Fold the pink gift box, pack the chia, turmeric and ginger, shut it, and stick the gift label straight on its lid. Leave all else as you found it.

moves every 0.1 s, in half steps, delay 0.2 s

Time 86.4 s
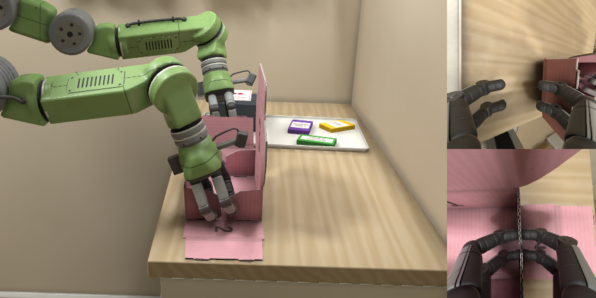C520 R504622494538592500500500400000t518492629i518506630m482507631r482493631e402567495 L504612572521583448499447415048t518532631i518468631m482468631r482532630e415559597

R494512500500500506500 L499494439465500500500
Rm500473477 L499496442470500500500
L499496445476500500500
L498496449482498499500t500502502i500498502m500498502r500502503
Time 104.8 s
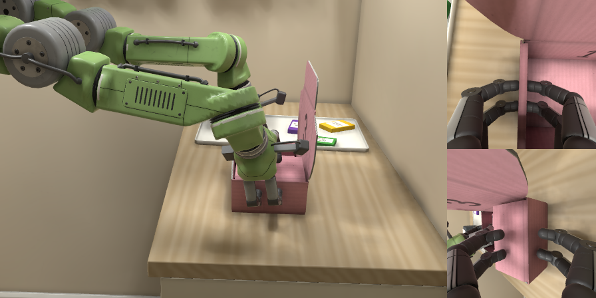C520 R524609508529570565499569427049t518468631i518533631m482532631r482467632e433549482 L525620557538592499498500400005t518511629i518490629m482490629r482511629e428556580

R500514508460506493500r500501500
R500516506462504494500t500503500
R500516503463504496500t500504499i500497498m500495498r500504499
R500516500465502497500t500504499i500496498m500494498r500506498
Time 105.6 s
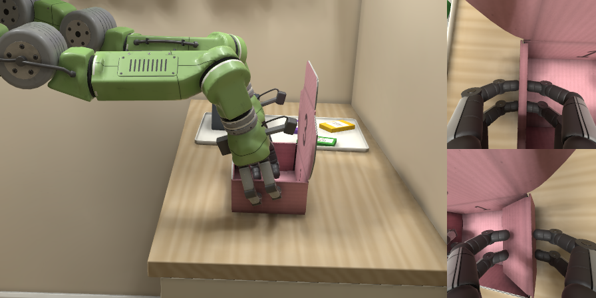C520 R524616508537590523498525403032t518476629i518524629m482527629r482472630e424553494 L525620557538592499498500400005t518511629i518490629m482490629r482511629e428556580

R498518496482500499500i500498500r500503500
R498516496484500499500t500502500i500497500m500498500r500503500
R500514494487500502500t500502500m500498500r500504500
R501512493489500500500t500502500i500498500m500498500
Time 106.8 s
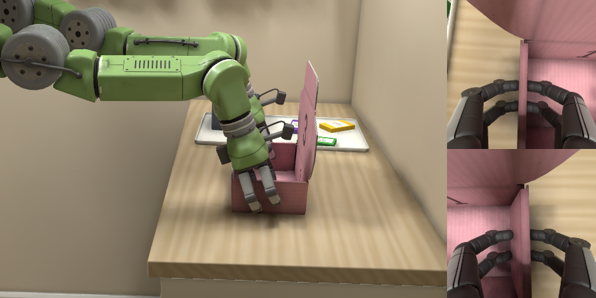C520 R524621506537593500498501400019t518481629i518517628m482518628r482477629e424554499 L525620557538592499498500400005t518511629i518491629m482490629r482511629e428556580

Rt500506497m500496498r500510497
Rt500507497i500493497m500495498
Ri500492496m500494498r500511496
hold
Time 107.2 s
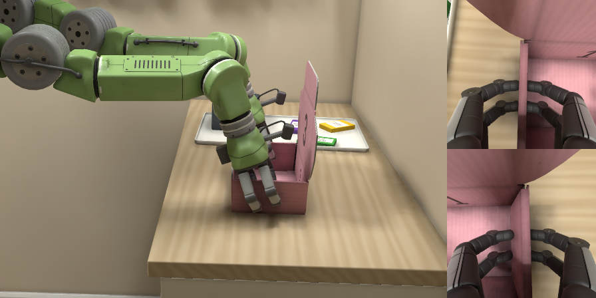C520 R524621506537593500498501400018t518482630i518516628m482517628r482478629e424554499 L525620557538592499498500400005t518511629i518491629m482490629r482511629e428556580

Rt500508496i500491495m500493497r500513495
hold
Rt500509496i500489495m500492496r500514494
hold
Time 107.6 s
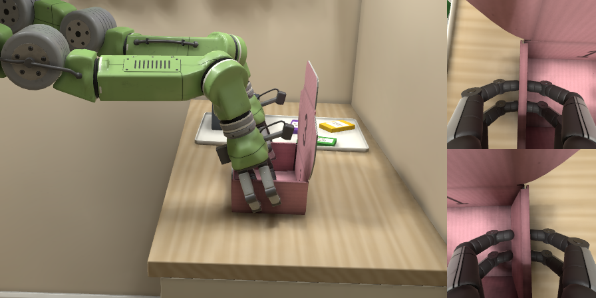C520 R524621506537593500498501400017t518483629i518516628m482516628r482479629e424554499 L525620557538592499498500400005t518511629i518490629m482490629r482511629e428556580

Rt500508496i500489494m500491496r500513494
hold
R499502499t500507497i500489494m500492496
Rm500492496
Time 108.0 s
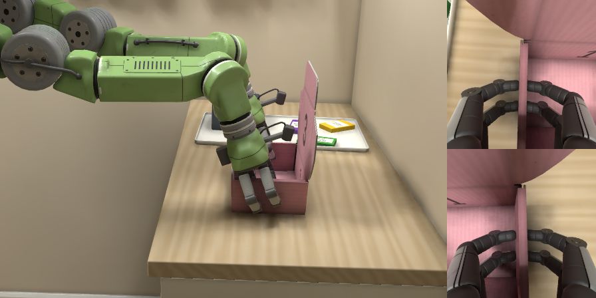C520 R524622505537593500497501400010t518487628i518513627m482513626r482485627e424555499 L525620557538592499498500400005t518511629i518490629m482490629r482511629e428556580

Rr500507496
Rt500511496i500485493m500488495r500511496
Ri500484492m500487494r500512495
Rt500507497i500490495m500492496r500507497
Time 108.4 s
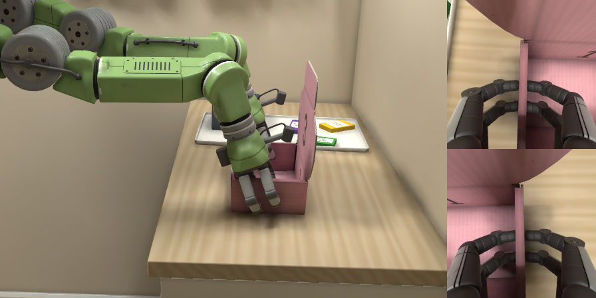C520 R524622504537593500497501400005t518489627i518511626m482511626r482489626e424555499 L525620557538592499498500400005t518511629i518490629m482490629r482511629e428556580

R499496501t500500498i500498498m500498498r500501498
R500492500t500498499i500500499m500501499r500499499
R500488500t500498499i500502499m500502499r500498499
R500478500t500498499i500502499m500502499r500497499
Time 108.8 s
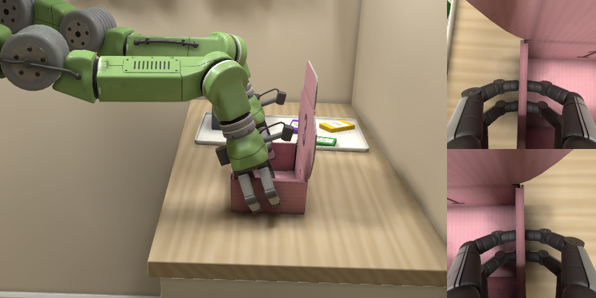C520 R524621504537593500498501400006t518489628i518511627m482511627r482489627e424555499 L525620557538592499498500400005t518511629i518490629m482490629r482511629e428556580

R503458500499500501500t500497500i500503500m500503500r500497499
R506440497t500496500i500504500m500504500r500497500
R507436490500500503500t500495501i500504501m500504501r500497501
R504448481500500506500t500496502i500505503m500504503r500496503
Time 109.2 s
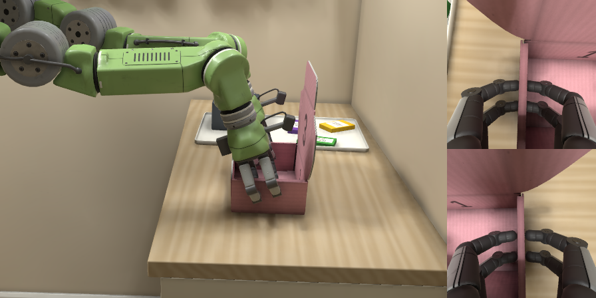C520 R524615504537593499498500400012t518485627i518514626m482514626r482485626e424553499 L525620557538592499498500400005t518511629i518490629m482490629r482511629e428556580

R505474474t500497502i500504503m500504503r500496503
R503500476500500503500t501498502i500503503m500503503r500497503
R499518486i500502501m500503502r500498502
R500520494t500499501i500502501
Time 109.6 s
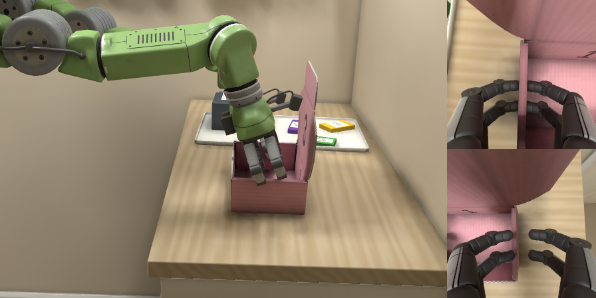C520 R525607500534594500498500400022t518481629i518519629m482519629r482481629e426548497 L525620557538592499498500400005t518511629i518490629m482490629r482511629e428556580

R499522499r500498501
R499526499r500498502
Rr500497504
Rr500497506
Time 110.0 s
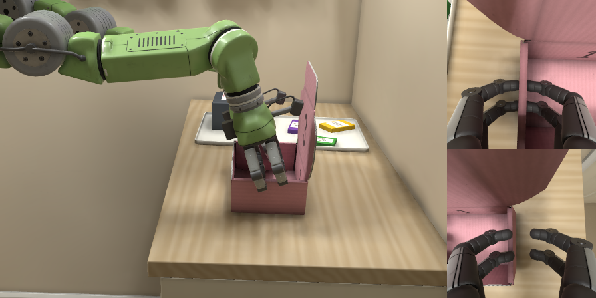C520 R525608499534594500498501400025t518479631i518521630m482521630r482481627e427548497 L525620557538592499498500400005t518511629i518491629m482490629r482511629e428556580

Rr500496507
Rr500496508
R497514497r500495508 Lt500496498i500508496m500508496r500492497
R497494497r500495509 L496512502t500499500i500502500m500502500r500498500
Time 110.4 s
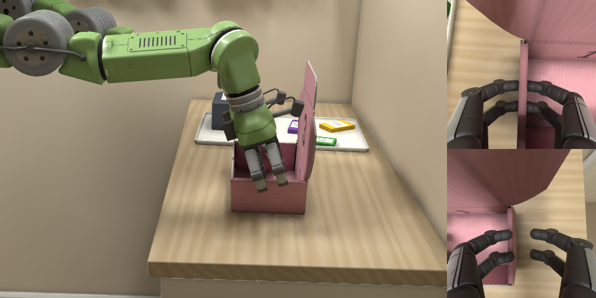C520 R525609499534594501498501400026t518479631i518521631m482521630r482481627e427548497 L525620557538592499498500400005t518511629i518491629m482490629r482511629e428556580

R497474492r500495508 L496510502t500501500i500499500m500499500r500501500
R498452476r500495505 L496506502t500502500
R497442468r500500499 L497500500t500502500i500498500m500498500r500502500
R495462479r500503496 L497492500t500503500i500497500m500497500r500502500
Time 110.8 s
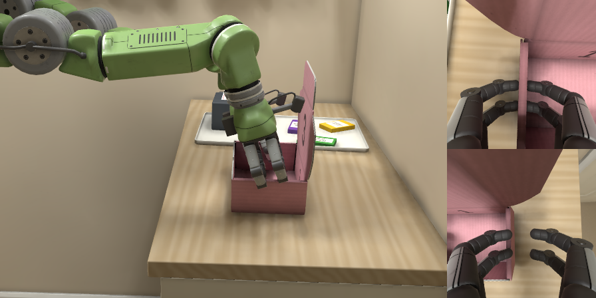C520 R525605498533594500498501400026t518479631i518521631m482521630r482476635e427547496 L525621557537593500498500400007t518512629i518489630m482489630r482512630e428556580

Rr500503495 L494480500t500503500i500496500m500496500r500504500
L493456502t500509500i500490500m500490500r500509500
L494434503t500512501i500486501m500486501r500513501
L494418503t500510501i500488501
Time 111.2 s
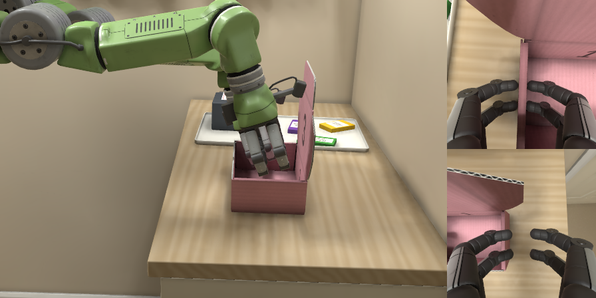C520 R525599494534594500498500400026t518479631i518521631m482521630r482479631e426545495 L525619557537593500498500400015t518516629i518486630m482486630r482515630e428556580

L494424503
L496458502m500497500r500503500
L497486500
hold
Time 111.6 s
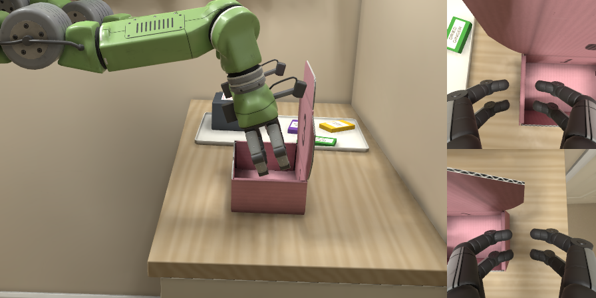C520 R525599494534594500498500400026t518479631i518521631m482521630r482479630e426545495 L524604558538593499498500400039t518528630i518473631m482473630r482527631e426551580

hold
hold
hold
R496498499 L497500503
hold
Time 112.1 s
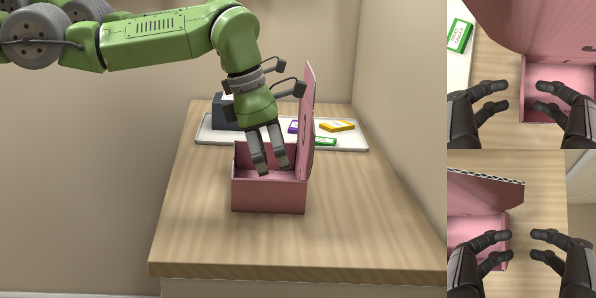C520 R525599494534594500498500400026t518479631i518521631m482521630r482479630e426545495 L524603558537593500498500400040t518528630i518473631m482472630r482528630e427551580

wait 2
Lt500501501i500498501m500499501r500501501
Lt500508508i500491508m500491508r500509508
Lt500521515i500475516m500475516r500525516
R496498502 Lt500537514i500463514m500463514r500537514
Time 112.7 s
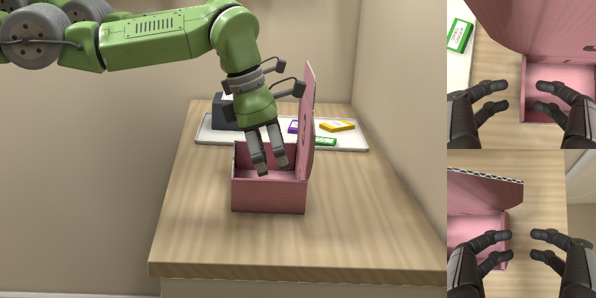C520 R525599494534594500498500400026t518479631i518521631m482521630r482479630e426545495 L524603558537593500498500400042t518529631i518471631m482471631r482529631e427551580

Lt500533508i500469508m500469508r500531508
Lt500521501i500479501m500479501r500521501
Lt500510499r500509499
Li500496499m500496499
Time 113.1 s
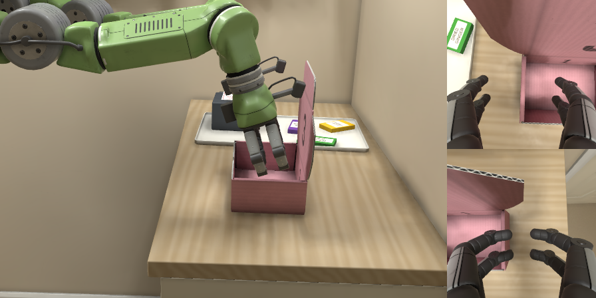C520 R524599494534594500498500400026t518479631i518521631m482521630r482479630e426545495 L524603558537593500498500400120t518568648i518432648m482432648r482568648e427551580

hold
Rt500499501i500501501m500501501r500499501
Rt500490509i500510509m500510509r500490509
Rt500474516i500528517m500528517r500472517
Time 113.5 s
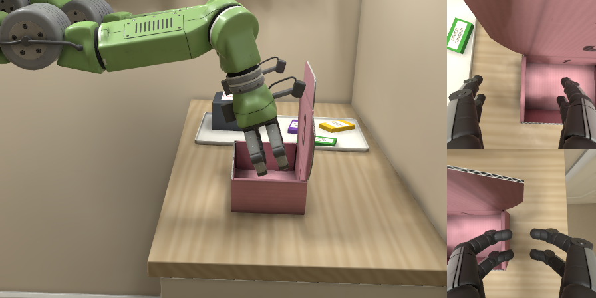C520 R525599494534594500498500400026t518479631i518521631m482521630r482479630e426545495 L524603558537593500498500400126t518574647i518426647m482426647r482574647e427551580

Rt500457514i500543515m500543515r500457515
Rt501464507i500537507m500537507r500463507
Rt501475499i500525499m500526499r500474499
Rt500488498r500488498
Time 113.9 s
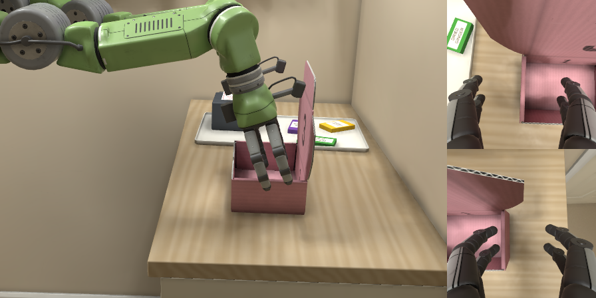C520 R525599494534594500498500400097t518444648i518557649m482556649r482444649e426545495 L524603558537593500498500400126t518574647i518426647m482426647r482574647e427551580

hold
hold
R497498462t500502500i500499500m500499500r500501500 L497488535500502500500t500498500i500501500m500501500r500499500
R496498422t500507500i500495500m500495500r500505500 L499480572500506500500t500493500i500507500m500507500r500493500
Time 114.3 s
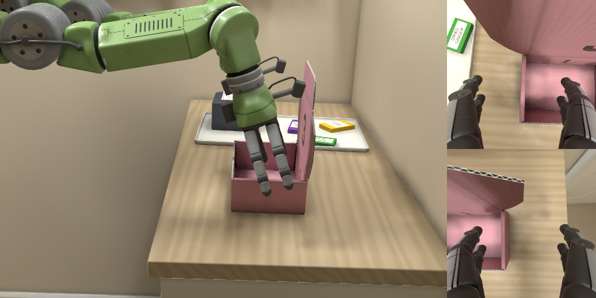C520 R525599494534594500498500400126t518426647i518573647m482574647r482426647e426545495 L524603558537593500498500400126t518574647i518426647m482426647r482574647e427551580

R494498404t500506500m500495500 L498482591500506500500t500490500i500509500m500509500r500491500
R494498404t500504500i500496500m500496500r500504500 L498492593500506500500t500496501i500507502m500507502r500493502
R494498404t500503500i500496500m500496500r500504500 L499500592500506500500t500501500i500500499m500500499r500500499
R494498410i500496500m500496500r500504500 L499506592500506500500t500499499i500503499m500503499r500498499
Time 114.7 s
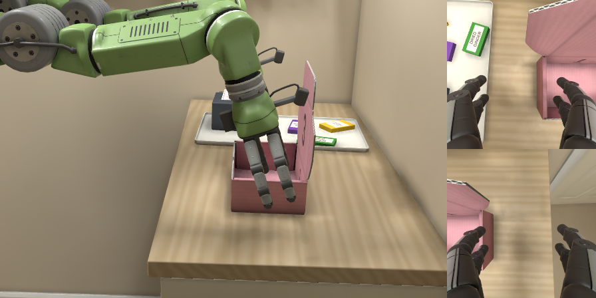C520 R524599479534594500498501400120t518432647i518568647m482569647r482431647e426545490 L524601572537593498495500400116t518566647i518434647m482434647r482566647e425551585

R496498442t500502500i500496500m500496500r500504500 L499518586500506500500t500498499i500502499m500502499r500498499
Rt500502500i500497500m500496500r500504500 L500530576500506500500t500496500i500502500m500502500
Rt500503500i500497500m500496500r500504500 L499524548t500494502i500510502m500510502r500490502
R497498503t500503500i500497500m500496500r500503500 L498510520t500499500i500501500m500501500r500499500
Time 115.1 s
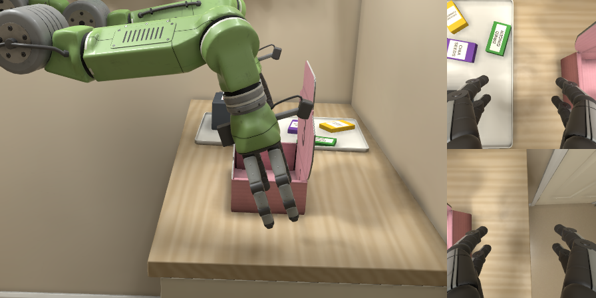C520 R524599464534594500498501400112t518435647i518563647m482563647r482436647e427544483 L524603590537593496490500400113t518565647i518437647m482437647r482563647e424552593

Rt500503500i500497500m500496500r500503500 Lt500497500i500505501m500505501r500494501
Rt500503500i500497500m500496500r500503500 Lt500502499i500496499m500496499r500504499
Rt500503500i500497500m500496500r500504500 Li500496499m500496499
Rt500503500i500497500m500496500
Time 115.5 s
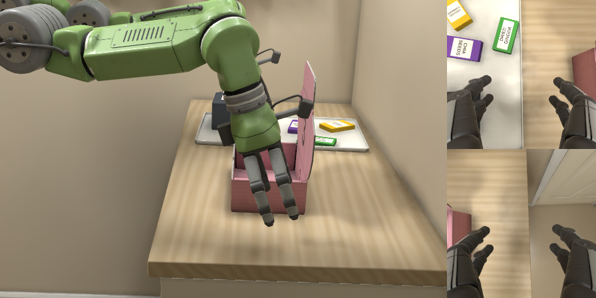C520 R524599464534594500498500400104t518440647i518560647m482559647r482440647e427544483 L524606595537593496489499401104t518561647i518441648m482441648r482558648e424553595

Rt500503500i500496500m500496500r500504500
Rt500503500m500496500r500504500 B505501500
Rt500503500i500496500m500496500r500504500 Lr500501500 B515504500
Rt500503500i500496500m500496500r500504500 B528507500
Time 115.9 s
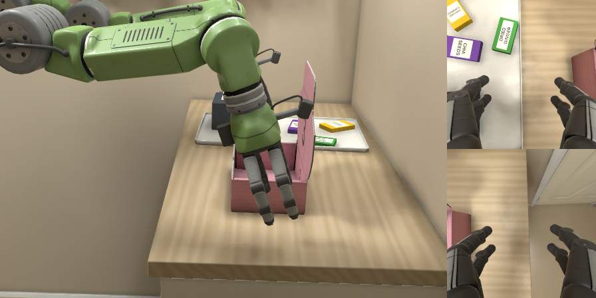C520 R524599464534594500498500400096t518443647i518556647m482554647r482445647e427544483 L525606594537593496489500401110t518563647i518437647m482437647r482562647e424553595

Rt500503500i500496500m500496500r500504500 B538509500
Rt500503500i500496500m500495500r500504500 B544510500
Rt500504500i500496500m500495500r500504500 B546511500
Rt500504500i500496500m500495500r500504500 B543510500
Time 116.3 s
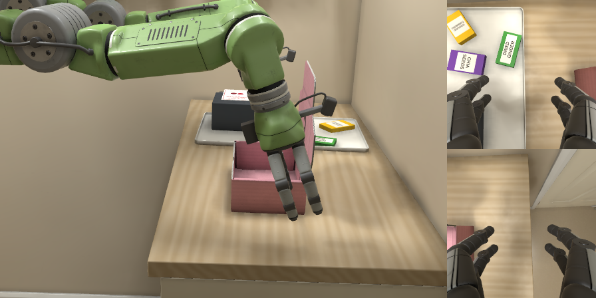C520 R535598466534594500498500400088t518447647i518551647m482549647r482449647e437544484 L536605596537593496489500401110t518563647i518437647m482437647r482563647e434553596

Rt500504500i500496500m500495500r500504500 B536509500
Rt500503500i500496500m500495500r500504500 B525506501
Rt500503500i500496500m500495500r500504500 B513503500
Rt500503500i500496500m500495500r500504500
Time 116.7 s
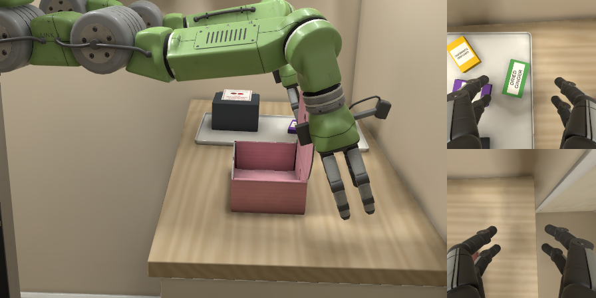C520 R554600469533594499498500400079t518452647i518547647m482543647r482454647e455544487 L555607599537593496489500401110t518563647i518437647m482437647r482563647e452553599

Rt500503500i500495500m500495500r500505500
Rt500504500i500495500m500495500r500505500
Rt500505500i500495500m500495500r500505500
Rt500505500i500495500m500495500r500505500
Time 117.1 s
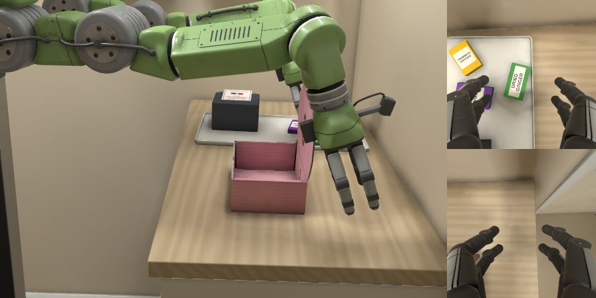C520 R554598469534594500498500400070t518456647i518542647m482538647r482459647e458544488 L555605600537593496489500401110t518563647i518437647m482437647r482563647e455553600

Rt500505500i500495500m500495500r500505500
Rt500505500i500495500m500495500r500505500
Rt500505500i500495500m500495500r500505500 L494496500
Rt500505500i500495500m500495500r500505500
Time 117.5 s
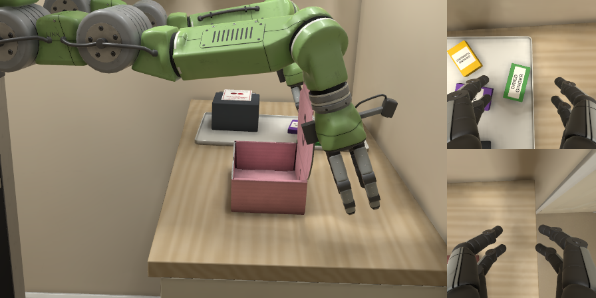C520 R555599469534594500498500400058t518462647i518536647m482532647r482465647e458544488 L556606600537593496489500401110t518563647i518437647m482437647r482563647e455553600

Rt500505500i500494500m500494500r500506500
Rt500505500i500494500m500494500r500506500
Rt500505500i500494500m500495500r500506500
Rt500505500i500494500m500494500r500506500
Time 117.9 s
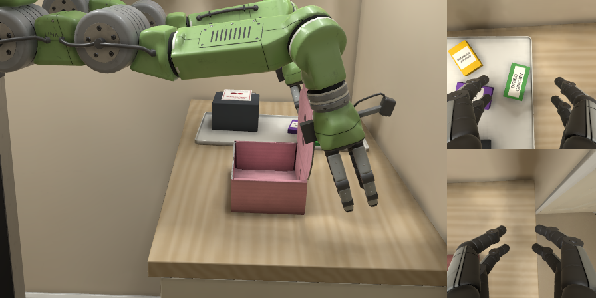C520 R555599469534594500498500400045t518468647i518530647m482526647r482471647e458544488 L556606599537593496489500401110t518563647i518437647m482437647r482563647e455553600

Rt500506500i500494500m500494500r500506500
Rt500506500i500494500m500494500r500506500
Rt500506500i500494500m500494500r500506500
Rt500506500i500494500m500494500r500506500
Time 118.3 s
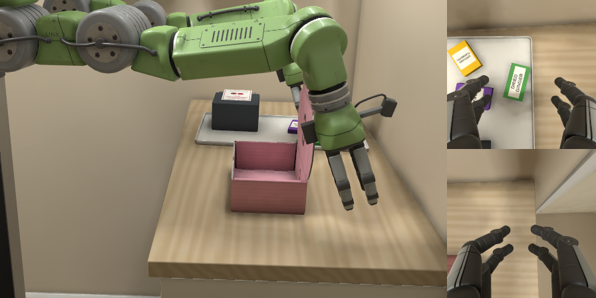C520 R555599469534594500498500400031t518475647i518523647m482519647r482478647e458544488 L556606599537593496489500401110t518563647i518437647m482437647r482563647e455553600

Rt500505500i500494500m500494500r500506500
Rt500505500i500494500m500494500r500506500
Rt500505500i500494500m500494500r500506500
Rt500505500i500494500m500494500r500506500
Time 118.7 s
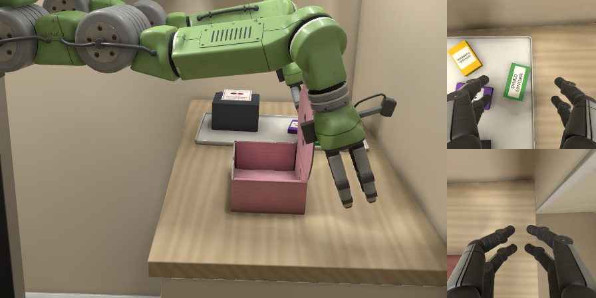C520 R555599469534594500498500400017t518482647i518516647m482512647r482485647e458544488 L556606599537593496489500401110t518563647i518437647m482437647r482563647e455553600

Rt500505500i500494500m500495500r500506500
Rt500505500i500494500r500506500
Rt500505499i500494499r500505499 L497500506
Rt500505500i500496499m500498499 L497508535500504500500
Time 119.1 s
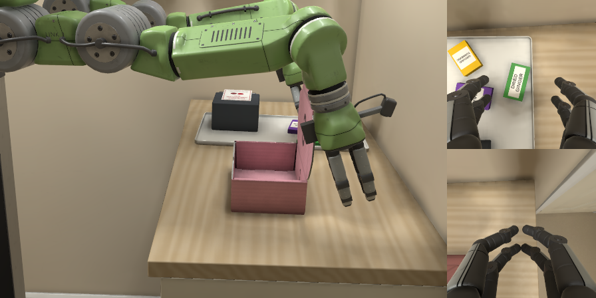C520 R555599469534594500498500400004t518489647i518509647m482506647r482491647e458544488 L556606599537593496489500401110t518563647i518437647m482437647r482563647e455553600

Rt500503499i500495498m500494497r500507497 L498518569500510500500
Rt500512494i500481490m500480489r500520489 L498522588500512500500
Rt500507497i500488495m500488495r500513495 L498522591501512499500
Rt500503499i500494498m500494498r500507498 L496524589501510499500
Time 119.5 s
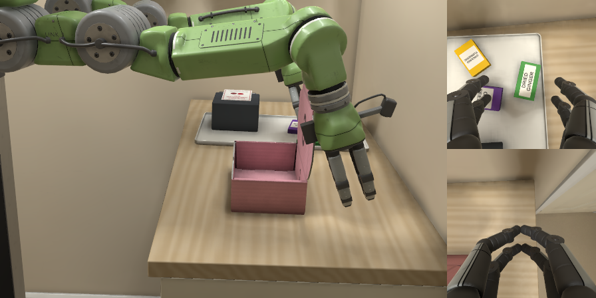C520 R555599469534594500498500400000t518493647i518505647m482506647r482493647e458544488 L556608609537593494485500401110t518563647i518437647m482437647r482563647e456554603

Rt500502499i500495498 L496526584500510500500
Rm500494497r500506497 L498534561500508500500
L500540533
Rm500494497 L499530513
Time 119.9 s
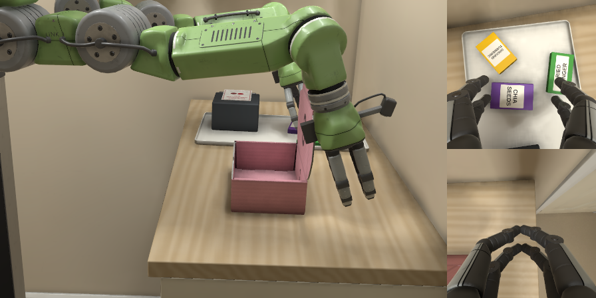C520 R555599469534594500498500400000t518492647i518505647m482506648r482494648e458544488 L556614626536593491477500403110t518563647i518437647m482437647r482563647e458555610

Rt500503498 L497510503501500499500
Rr500506497
Rt500502498m500495497 Lt500497500i500503500m500503500r500497500
Ri500496498 Lt500491500i500508500m500509500r500492500
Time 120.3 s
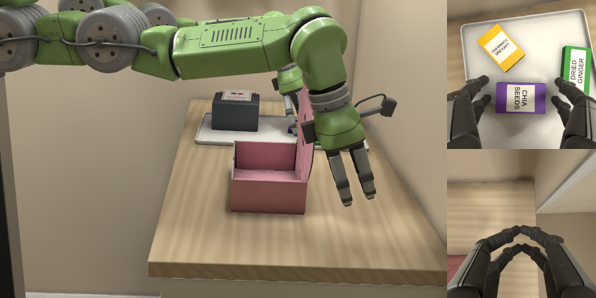C520 R555599469534594499498500400000t518492646i518505647m482506647r482494647e458544488 L556619629536593491476500403110t518563647i518437647m482437647r482563647e459556612

Rr500505497 Lt500488500i500512500m500512500r500488500
Rt500503499 Li500512500m500511500r500488500
Lt500494500i500505500m500505500r500495500
Rm500495498r500505498 Lt500496500i500504500m500501500r500499500
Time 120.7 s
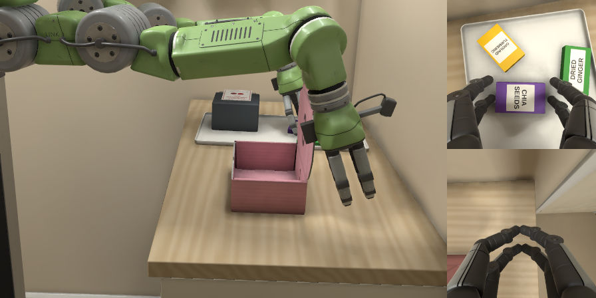C520 R555599469534594499498500400000t518491646i518504646m482506647r482494646e458544488 L556619629536593491476500403091t518553647i518447647m482447646r482554647e459556612

Lt500505500i500504500m500506500r500494500
Lt500502500i500510500m500512500r500488500
Rm500496498r500505498 Lt500498501i500513500m500516500r500484500
hold
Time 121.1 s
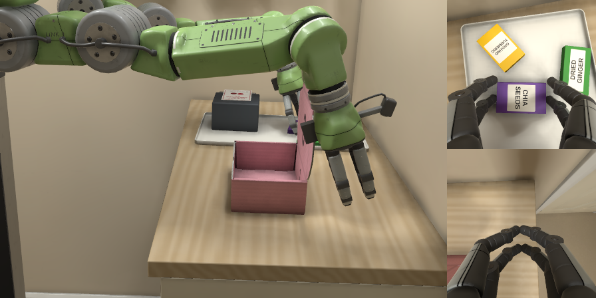C520 R555599469534594499498500400000t518491646i518504646m482506646r482493646e458544488 L556619629536593491476500403084t518552647i518453647m482449646r482552646e459556612

hold
Lt500499499i500490500m500502500r500497500
Rr500504498 Li500488500m500503500r500496500
Rt500502499
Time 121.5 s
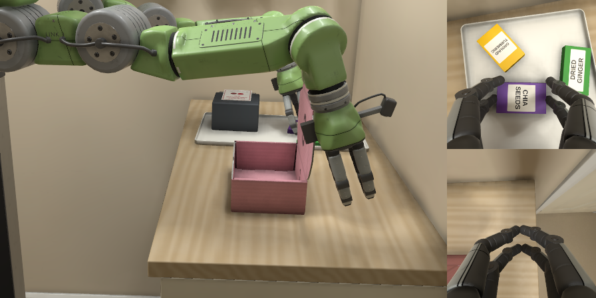C520 R555599469534594499498500400000t518491646i518504646m482506646r482494646e458544488 L556619629536593491476500403069t518548648i518464647m482450646r482551646e459556612

Lr500495501
L499494499m500505501r500494501
L497472497m500506501r500493501
L492448488m500507500r500493500
